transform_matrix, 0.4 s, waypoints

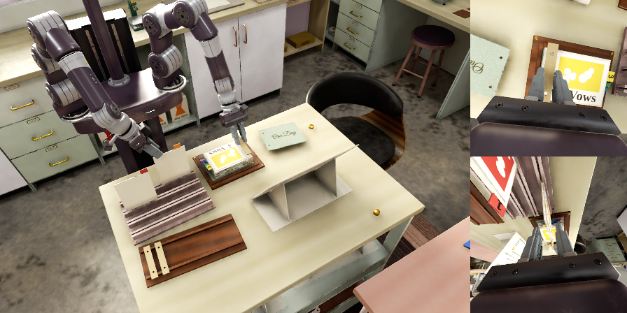R 398 30 191, 2 45 -89, -100 -6 -5, 28. L 387 349 87, 48 3 -87, 6 -100 0, 19. Base. Camera 1259 -17 1011, -64 25 -73, 41 91 -6
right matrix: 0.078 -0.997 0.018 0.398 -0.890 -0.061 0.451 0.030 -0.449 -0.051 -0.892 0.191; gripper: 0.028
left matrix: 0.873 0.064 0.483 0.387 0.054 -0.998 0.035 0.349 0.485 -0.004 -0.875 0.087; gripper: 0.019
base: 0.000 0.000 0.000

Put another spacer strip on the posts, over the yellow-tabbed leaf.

right matrix: 0.073 -0.997 0.014 0.400 -0.887 -0.059 0.457 0.030 -0.455 -0.046 -0.889 0.181
left matrix: 0.873 0.065 0.483 0.386 0.055 -0.998 0.036 0.353 0.484 -0.005 -0.875 0.083; gripper: 0.000
